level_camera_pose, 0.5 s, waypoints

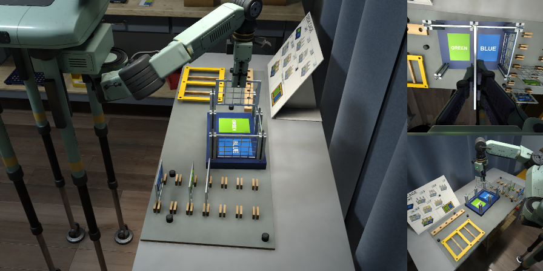R 111 686 1133, -3 100 -1, 0 -1 -100, 2. Base. Camera 1767, 0 62 78, 100 0 0
R528671533497600499500499400002 B500500500

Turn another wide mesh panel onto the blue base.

R528677534497600499498499400000
